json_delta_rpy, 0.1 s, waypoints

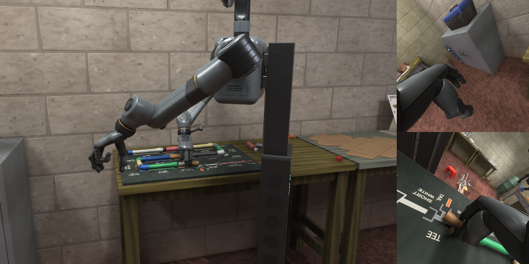R 304 -95 30, 2 2 -100, -39 92 1, 18, tips 18 27 123, 25 61 125, 6 61 124, -13 42 57. L 385 456 184, 0 1 -100, -99 -14 0, 56, tips 16 -11 123, 27 -83 124, 6 -83 124, -13 -40 67. Base. Camera -176 1362 543, 28 -93 -23, -96 -28 0

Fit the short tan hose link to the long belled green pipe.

{"right": {"position": {"x": 0.0, "y": -0.3, "z": -0.9}, "rotation": {"roll": 0.0, "pitch": 0.1, "yaw": 0.3}, "grip": 0.04, "thumb": {"thumb_x": 4.0, "thumb_y": 31.7, "thumb_z": -12.3}, "index": {"index_x": -1.0, "index_y": -17.2, "index_z": -6.4}, "middle": {"middle_x": 0.0, "middle_y": -14.4, "middle_z": -6.5}, "ring": {"ring_x": 0.2, "ring_y": -0.8, "ring_z": 0.4}}, "left": {"position": {"x": 0.1, "y": 0.3, "z": 0.1}, "grip": 0.60, "thumb": {"thumb_x": 0.6, "thumb_y": 1.1, "thumb_z": 0.6}, "index": {"index_x": 0.4, "index_y": 0.1, "index_z": 0.0}, "middle": {"middle_x": 0.0, "middle_y": -0.3, "middle_z": 0.0}, "ring": {"ring_x": 0.0, "ring_y": 0.0, "ring_z": 0.1}}, "base": {"forward": -0.1, "left": 0.0, "turn_left": 0.0}}
